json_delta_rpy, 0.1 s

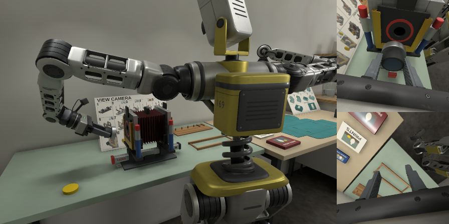R 300 -320 292, 0 0 -100, -94 34 0, 54. L 270 433 166, 19 -84 -51, -98 -17 -7, 44. Base. Camera -550 344 450, 95 -21 -24, -22 -98 -1

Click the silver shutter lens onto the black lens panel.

{"left": {"position": {"x": 0.0, "y": -11.5, "z": 1.2}, "rotation": {"roll": -2.6, "pitch": 0.5, "yaw": 0.8}, "grip": 0.32}}
